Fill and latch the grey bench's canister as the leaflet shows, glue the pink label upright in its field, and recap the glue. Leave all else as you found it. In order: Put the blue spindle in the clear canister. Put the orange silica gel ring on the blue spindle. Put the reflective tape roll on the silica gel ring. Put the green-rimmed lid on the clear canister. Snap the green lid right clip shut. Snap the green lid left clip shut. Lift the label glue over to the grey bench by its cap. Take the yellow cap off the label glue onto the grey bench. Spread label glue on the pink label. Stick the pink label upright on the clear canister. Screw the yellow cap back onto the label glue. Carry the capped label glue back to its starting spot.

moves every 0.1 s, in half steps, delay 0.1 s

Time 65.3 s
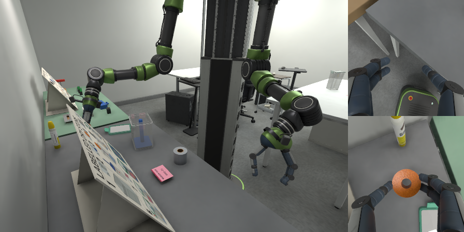C523 R397591441466593488466500594050t500466645i512534646m488533646e485531507 L573599366478587455407494535067t500543646i512459647m488459647e596533468

R634430491498502500500 L376480565508530490500
R632430493498502500500 L377478568504530493500
R634432493 L380476570503532497500
R635436495498500500500 L380476572502532500500
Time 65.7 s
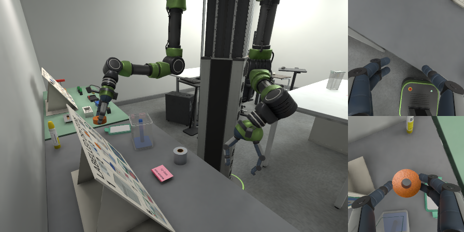C523 R418580439465593488468500595050t500466645i512534646m488533646e500533515 L553597376478591464413499550067t500543646i512459647m488459647e599532470

R637444496 L380478572502532501500
R642458497 L380478572500532502500
R638476500500498498500 L380480572500534502500
R629498502501496496500 L380482572499534502500
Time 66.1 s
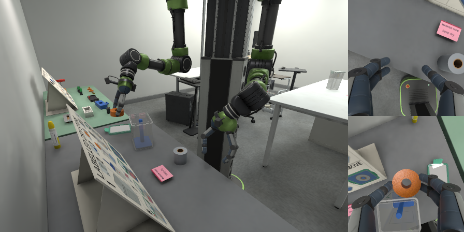C523 R443570437465593487468501595050t500466645i512534646m488533646e511532529 L532593388473591469424500565067t500543646i512459647m488459647e602533468

R606512504503496495500 L384486571499532502500
R582518504503496495500 L393488564499530502500
R554514503 L412490553499524502500
R530508503 L434492540500520502500
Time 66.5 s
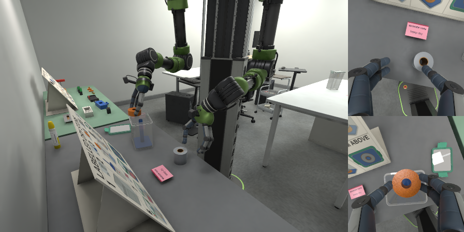C523 R459571437467593488466500594050t500466645i512534646m488533646e512530537 L514591399468591473436501577067t500543646i512459647m488459647e600533463

L457494527
R505500503500500498500 L477496516500508502500
hold
hold
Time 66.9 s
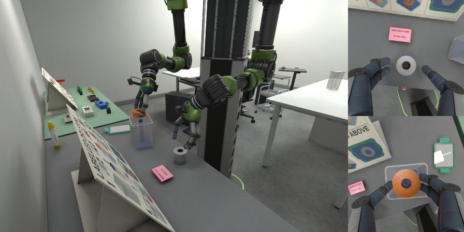C523 R462572438468594488466500594050t500466645i512534646m488533646e512530538 L506590403466591475442500581067t500543646i512459647m488459647e598533462

hold
L500500502
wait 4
L502498501
hold
hold
R502506501501500498500 L503498503
R505516503503500495500
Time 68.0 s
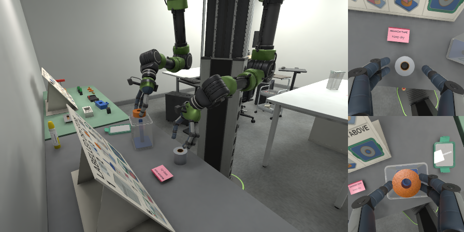C523 R462572438468594488466500594050t500466645i512534646m488533646e512530537 L506590404465591476442500582067t500543646i512459647m488459647e598533462

R505520503504500493500
R505522503
R502520501
R502520501
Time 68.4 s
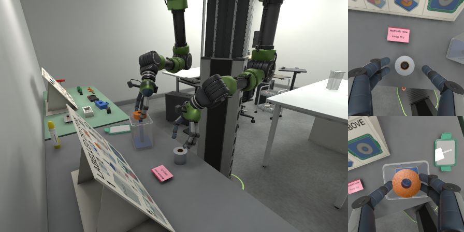C523 R462576438471595490466500594050t500466645i512534646m488533646e512530536 L506590404465591476442500582067t500543646i512459647m488459647e599533462

R500518502
R500516502
R501512504
hold
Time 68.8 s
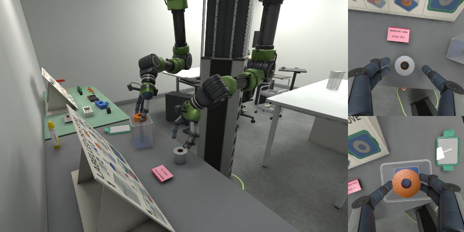C523 R462579438471595490466500594050t500466645i512534646m488533646e512530536 L506590404465591476442500582067t500543646i512459647m488459647e599533462

R502502501
hold
hold
hold
Rt500506499i500494499m500495499
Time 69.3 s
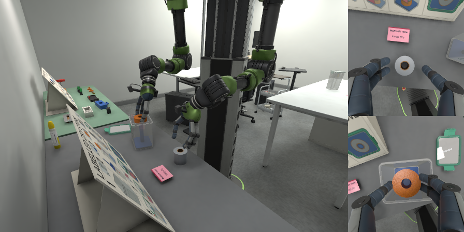C523 R462579438471595490466500594050t500466645i512534646m488533646e512530537 L506590404465591476442500582067t500543646i512459647m488459647e599533462

Rt500502500i500498500m500498500
Rt500499500i500501500m500501500
Rt500498500i500502500m500502500
Rt500498500i500503500m500503500
Ri500502500m500502500
R500496502t500499500i500501500
R500478502 L502498500500506500500
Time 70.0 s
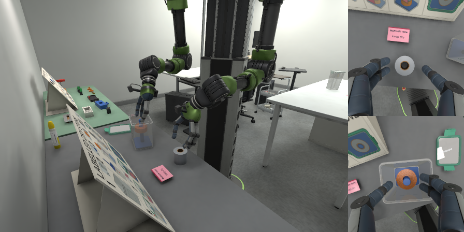C523 R462579438471595490466500594056t500463645i512537647m488536647e512530537 L506590404465591476442500582067t500543646i512459647m488459647e599533462

R500458502 L502498500500512500500
R500444502500496502500 L502498500500522498500
R499446504503490503500 L502498501500528498500
R491458506506478507500 L502498501500532500500
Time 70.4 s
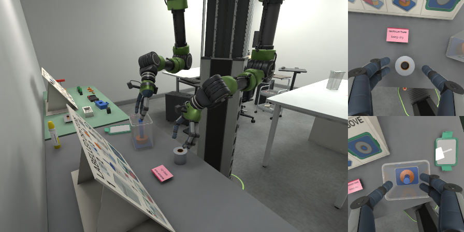C523 R462575438471595490465500594056t500463645i512537647m488536647e512530536 L506590404464591477447500585067t500543646i512459647m488459647e598533461

R484470510509468510500 L502498500500530500500
R473480515512460514500 L502500500500524502500
R466484519514456513500 L502500500500516502500
R458488523514454515500 L502500501500510502500
